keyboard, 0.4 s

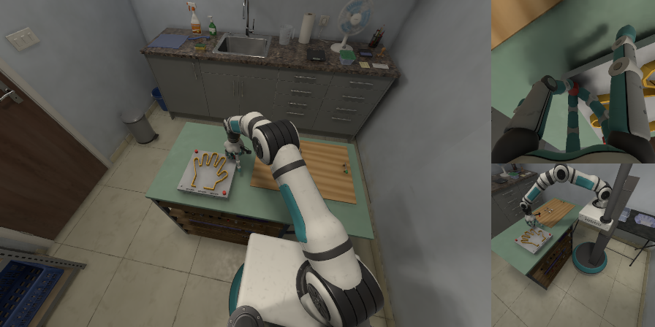R -62 814 634, -2 100 4, -100 -2 1, 11, tips 0 -13 146, 96 -31 143, 8 12 146, -8 11 146, -89 -29 145. Base. Head 12 54. Camera 1700, 0 81 58, 100 0 0

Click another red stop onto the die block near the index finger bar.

> f9 x11
